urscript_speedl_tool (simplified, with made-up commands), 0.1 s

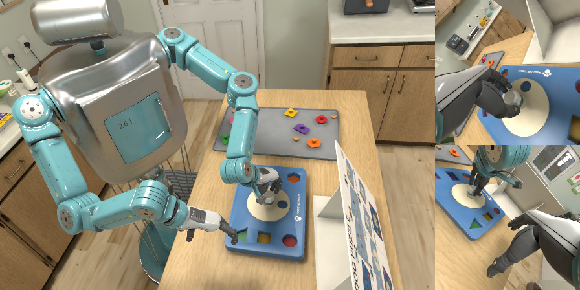R -118 721 416, 0 100 0, 100 0 -5, 96, tips 15 -12 123, 21 106 124, 4 106 125. L 52 802 598, 0 100 0, -73 0 -68, 43, tips 15 -18 124, 24 -76 126, 6 -76 125. Base. Camera 883, -10 68 72, 99 14 0

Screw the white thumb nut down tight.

right: speedl(in_tool([0.000, 0.000, 0.000, 0.00, 0.00, 0.00]), a=5)
right: rq_move(0)
right: set_thumb([0.000, 0.000, 0.000])
right: set_index([0.000, 0.000, 0.000])
right: set_middle([0.000, 0.000, 0.000])
left: speedl(in_tool([0.000, 0.000, 0.000, 0.00, 0.00, 0.00]), a=5)
left: rq_move(157)
left: set_thumb([0.003, -0.056, 0.000])
left: set_index([-0.002, 0.062, 0.000])
left: set_middle([-0.005, 0.056, 0.000])
set_base([0.000, 0.000, 0.00])
